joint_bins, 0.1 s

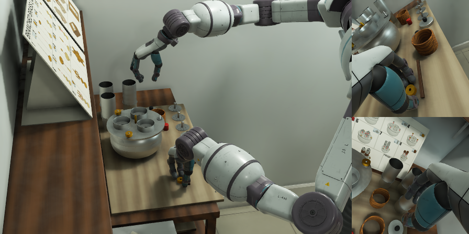R joints 72 51 -61 98 48 -67 42, 782 -269 205, -1 0 -100, 100 6 -1, 32, tips 21 31 153, 34 84 155, 9 84 154. L joints 37 43 -40 107 59 -61 -19, 598 146 33, 0 0 -100, -54 84 0, 32, tips 21 -32 154, 34 -84 155, 9 -84 155. Torso joints 540. Base. Camera 452 1608 1174, 10 -85 -52, -99 -12 1

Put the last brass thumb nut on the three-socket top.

128 128 128 128 128 128 128 69 128 128 128 128 128 128 128 128 128 128 128 128 128 128 128 128 63 128 126 128 129 130 128 128 129 128 128 128 128 128
